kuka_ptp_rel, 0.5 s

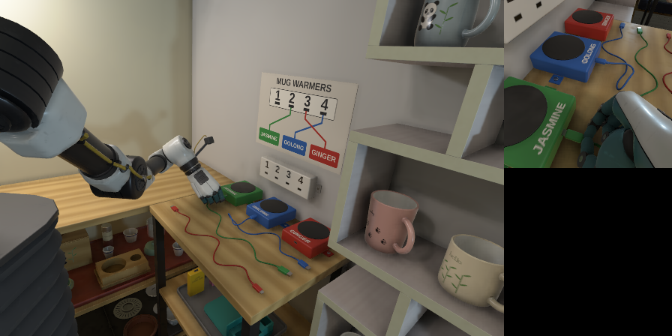R joints 48 1 40 -38 -92 153, 590 -374 14, 42 -30 -86, -76 -63 -15, 0, tips 18 39 107, 19 51 108, 7 46 62, -10 43 56, -22 42 51. Torso joints 297. Base. Camera -296 -460 472, 94 -2 -35, 1 -100 8

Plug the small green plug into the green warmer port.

PTP_REL {A1 1.94, A2 0.57, A3 -3.48, A4 0.35, A5 1.49, A6 0.53}
GRIP(0.4)
